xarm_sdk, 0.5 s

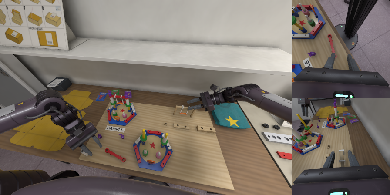R 564 -198 136, 0 84 -54, 100 0 0, 42. L 236 279 109, -28 -42 -86, -82 57 -1, 40. Base. Camera 134 13 619, 68 11 -73, 16 -99 0
right.set_servo_cartesian([563.5, -198.2, 136.1, 179.9, -57.1, 90.0])
right.set_gripper_position(322)
left.set_servo_cartesian([236.0, 278.9, 108.6, -179.4, -30.6, -125.1])
left.set_gripper_position(306)
base.move(0.0, 0.0, 0.0)

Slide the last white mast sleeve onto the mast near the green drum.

right.set_servo_cartesian([564.0, -198.3, 135.8, 179.9, -57.2, 90.0])
left.set_servo_cartesian([239.7, 348.7, 96.0, -180.3, -26.8, -126.2])
